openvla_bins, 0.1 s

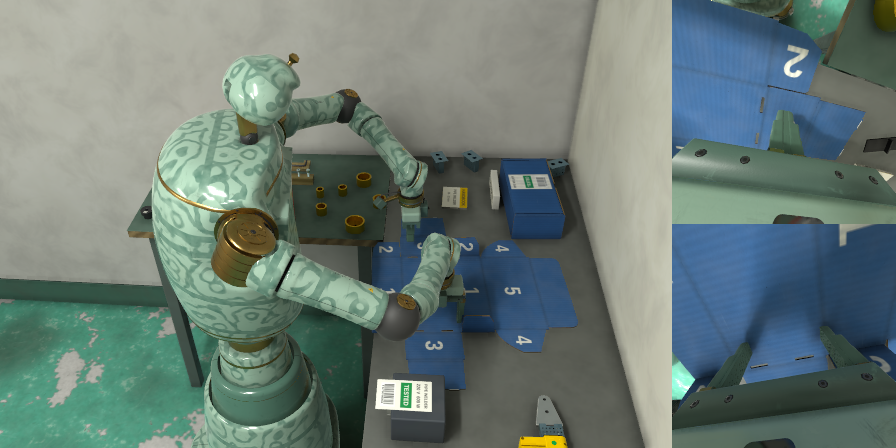R 247 228 1653, 5 79 61, 100 -2 -7, 96. L 204 34 1850, 6 78 63, 4 -63 78, 0. Base. Camera 1222, -5 -79 -61

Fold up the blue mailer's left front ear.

128 128 128 128 128 128 223 119 127 139 128 128 128 0 128 128 128
